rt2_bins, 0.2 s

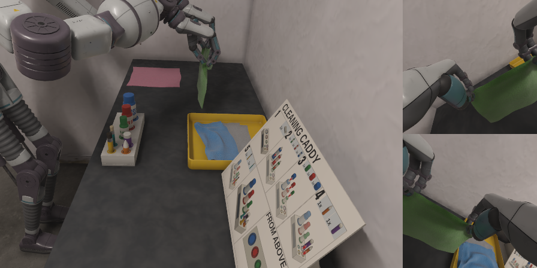R 793 -80 232, 21 1 -98, 98 -1 21, 0, tips 21 54 151, 29 71 153, 6 70 152. L 803 115 236, 19 1 -98, -98 1 -19, 0, tips 25 -50 150, 30 -69 153, 5 -55 151. Base. Camera 716 -1167 611, 6 84 -54, 100 -4 6

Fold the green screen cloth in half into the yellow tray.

0 133 128 138 127 128 128 255 128 128 128 128 128 128 128 128 128 133 128 138 128 127 128 255 128 128 128 128 128 128 128 128 128 128 128 128
